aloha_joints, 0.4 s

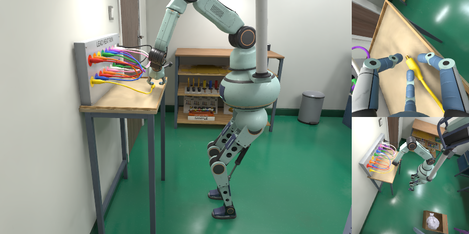R joints -18 42 109 115 -56 155, 453 -36 867, 10 -72 -68, -8 68 -73, 36, tips 0 -26 147, 22 12 146, -23 13 146. Torso joints 284. Base. Camera 273 1530 1245, 4 -93 -36, -100 -4 1
[-0.307, 0.739, 1.899, 2.013, -0.971, 2.704, 0.25, 0.000, -0.026, 0.147, 0.022, 0.012, 0.146, -0.023, 0.013, 0.146, 0.284, 0.000, 0.000, 0.000]

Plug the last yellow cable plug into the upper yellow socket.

[-0.294, 0.807, 1.806, 2.010, -0.981, 2.669, 0.24, 0.000, -0.025, 0.147, 0.022, 0.012, 0.147, -0.022, 0.013, 0.146, 0.284, 0.000, 0.000, 0.000]
